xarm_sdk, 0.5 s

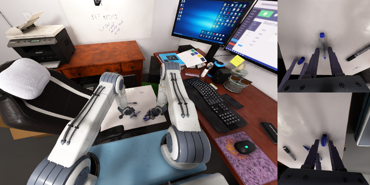R 603 -161 559, 21 36 -91, -96 26 -12, 29. L 664 -70 556, 22 -36 -91, 90 43 5, 26. Camera 237 -17 1361, 65 -14 -75, -21 -98 0
right.set_servo_cartesian([603.3, -161.2, 558.6, -172.4, 23.8, -101.9])
right.set_gripper_position(308)
left.set_servo_cartesian([663.9, -70.0, 556.3, 176.7, 24.9, 113.8])
left.set_gripper_position(276)

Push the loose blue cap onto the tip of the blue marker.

right.set_servo_cartesian([603.3, -161.2, 556.5, -172.3, 23.7, -102.4])
right.set_gripper_position(0)
left.set_servo_cartesian([664.2, -70.2, 553.8, 176.6, 24.9, 113.8])
left.set_gripper_position(0)
